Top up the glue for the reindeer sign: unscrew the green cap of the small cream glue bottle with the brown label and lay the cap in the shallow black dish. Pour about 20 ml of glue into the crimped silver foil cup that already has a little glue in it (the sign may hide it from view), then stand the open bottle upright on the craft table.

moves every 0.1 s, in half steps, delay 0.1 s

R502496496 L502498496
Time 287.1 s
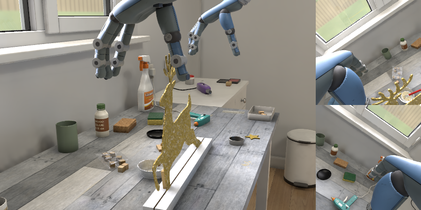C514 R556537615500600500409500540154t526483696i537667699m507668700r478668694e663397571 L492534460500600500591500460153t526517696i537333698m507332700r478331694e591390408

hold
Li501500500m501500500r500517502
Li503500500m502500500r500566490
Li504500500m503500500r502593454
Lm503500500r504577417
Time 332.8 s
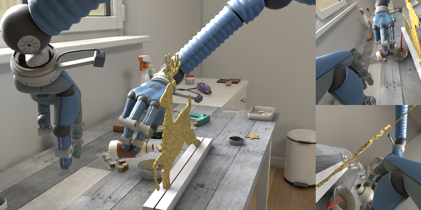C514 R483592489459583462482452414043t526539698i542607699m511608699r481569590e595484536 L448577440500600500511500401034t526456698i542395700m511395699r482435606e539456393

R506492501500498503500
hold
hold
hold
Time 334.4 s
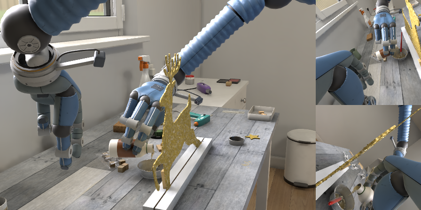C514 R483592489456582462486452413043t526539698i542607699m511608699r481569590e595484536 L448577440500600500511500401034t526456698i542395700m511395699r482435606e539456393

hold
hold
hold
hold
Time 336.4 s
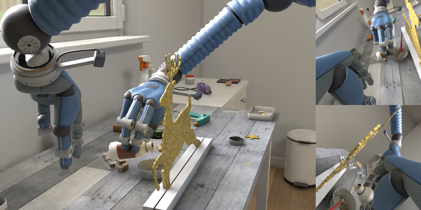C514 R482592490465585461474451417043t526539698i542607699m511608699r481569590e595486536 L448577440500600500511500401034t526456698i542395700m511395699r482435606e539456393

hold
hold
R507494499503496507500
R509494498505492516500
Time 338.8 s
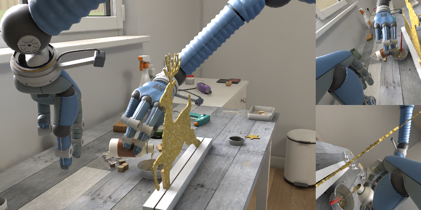C514 R483592489455581462487452413043t526539698i542607699m511608699r481569590e595483536 L448577440500600500511500401034t526456698i542395700m511395699r482435606e539456393

hold
hold
R504496499500500503500
hold
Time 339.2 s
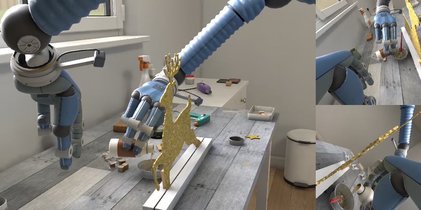C514 R483592489455581462488453413043t526539698i542607699m511608699r481569590e595483536 L448577440500600500511500401034t526456698i542395700m511395699r482435606e539456393

hold
R506494501
hold
hold
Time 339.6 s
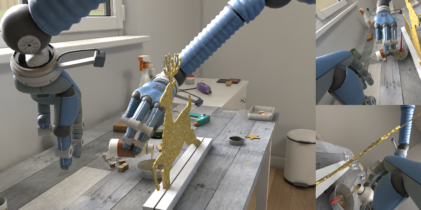C514 R483592489454580462489452413043t526539698i542607699m511608699r481569590e595483536 L448577440500600500511500401034t526456698i542395700m511395699r482435606e539456393

hold
hold
hold
hold
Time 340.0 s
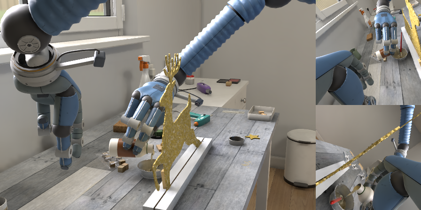C514 R483592489454580462489452413043t526539698i542607699m511608699r481569590e595483536 L448577440500600500511500401034t526456698i542395700m511395699r482435606e539456393

R506496501500500503500
hold
hold
hold
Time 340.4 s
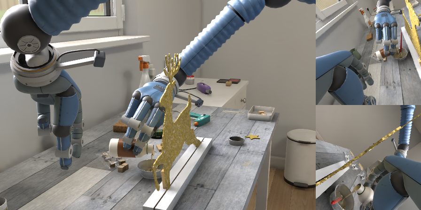C514 R483592488453580462489452413043t526539698i542607699m511608699r481569590e595483537 L448577440500600500511500401034t526456698i542395700m511395699r482435606e539456393

R504494502501498502500
hold
hold
R506496501500500503500
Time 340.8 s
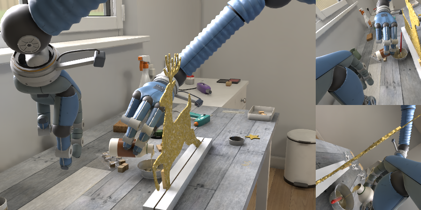C514 R483592489453580462490452413043t526539698i542607699m511608699r481569590e595483537 L448577440500600500511500401034t526456698i542395700m511395699r482435606e539456393

hold
hold
hold
hold
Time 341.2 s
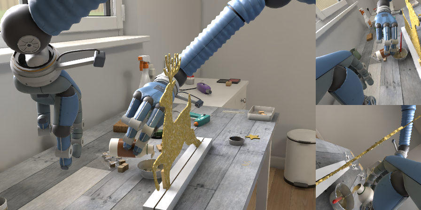C514 R483592489452579462490452413043t526539698i542607699m511608699r481569590e595483537 L448577440500600500511500401034t526456698i542395700m511395699r482435606e539456393

R506494501
hold
hold
hold
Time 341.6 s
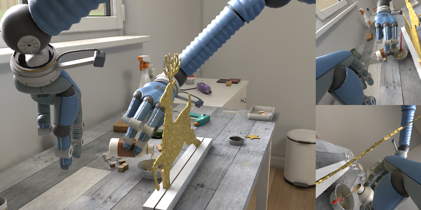C514 R483592489452579462490452413043t526539698i542607699m511608699r481569590e595483537 L448577440500600500511500401034t526456698i542395700m511395699r482435606e539456393

hold
hold
R506496501500498503500
hold
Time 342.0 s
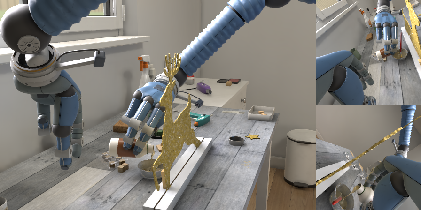C514 R483592489452579462490452413043t526539698i542607699m511608699r481569590e595483537 L448577440500600500511500401034t526456698i542395700m511395699r482435606e539456393

hold
R504494502
hold
hold
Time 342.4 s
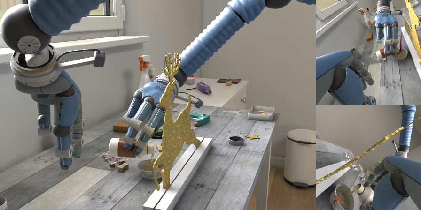C514 R483592488452579461492452413043t526539698i542607699m511608699r481569590e595483537 L448577440500600500511500401034t526456698i542395700m511395699r482435606e539456393

hold
R506496501500500503500
hold
hold
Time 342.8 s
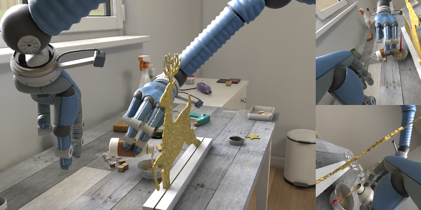C514 R483592488452578461492452413043t526539698i542607699m511608699r481569590e595483537 L448577440500600500511500401034t526456698i542395700m511395699r482435606e539456393

hold
hold
hold
hold
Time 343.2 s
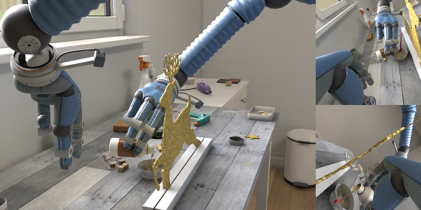C514 R483592488451578461492452413043t526539698i542607699m511608699r481569590e595483537 L448577440500600500511500401034t526456698i542395700m511395699r482435606e539456393

hold
R501494504497506487500
R498494507494512474500
R495494509491516461500
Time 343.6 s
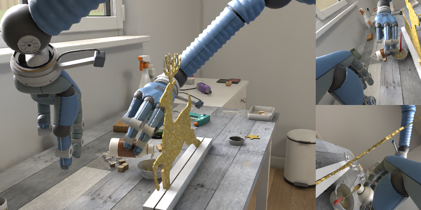C514 R483592489453579461490452413043t526539698i543607699m511608699r481569590e595483537 L448577440500600500511500401034t526456698i542395700m511395699r482435606e539456393

R496496511486520454500
R496494511481522451500
R500490513476526450500
R501484514474526452500
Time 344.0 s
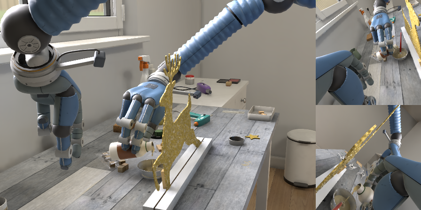C514 R483592490468586460472451417043t526539698i542607699m511608699r481569590e595487535 L448577440500600500511500401034t526456698i542395700m511395699r482435606e539456393

R506480513472526453500
R507482512477522462500
R506484508483516473500
R508490504490510485500
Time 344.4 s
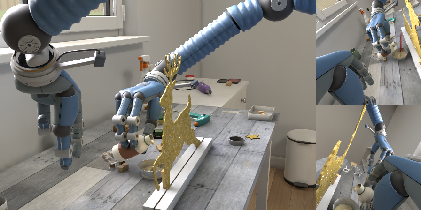C514 R483590492487586451447452430043t526539698i542607699m511608699r481569590e595493536 L448577440500600500511500401034t526456698i542395700m511395699r482435606e539456393

hold
hold
hold
hold
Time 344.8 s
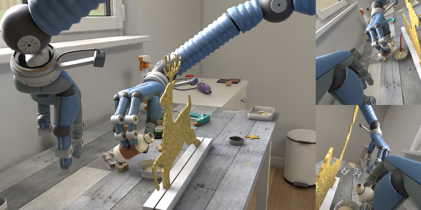C514 R483590492490585448442453433043t526539698i542607699m511608699r481569590e595494536 L448577440500600500511500401034t526456698i542395700m511395699r482435606e539456393

hold
hold
hold
hold
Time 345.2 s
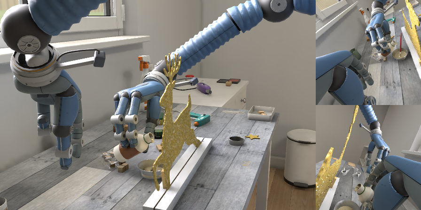C514 R483590492489585449443452433043t526539698i542607699m511608699r481569590e595494536 L448577440500600500511500401034t526456698i542395700m511395699r482435606e539456393

hold
hold
hold
hold
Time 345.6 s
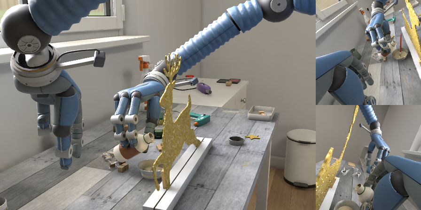C514 R483590492489585449443452433043t526539698i542607699m511608699r481569590e595494536 L448577440500600500511500401034t526456698i542395700m511395699r482435606e539456393

hold
hold
hold
hold
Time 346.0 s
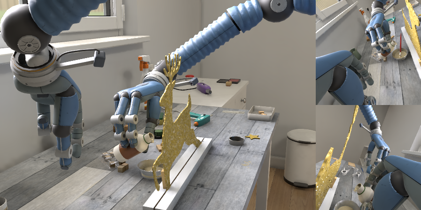C514 R483590492489585449443452433043t526539698i542607699m511608699r481569590e595494536 L448577440500600500511500401034t526456698i542395700m511395699r482435606e539456393

hold
hold
hold
hold
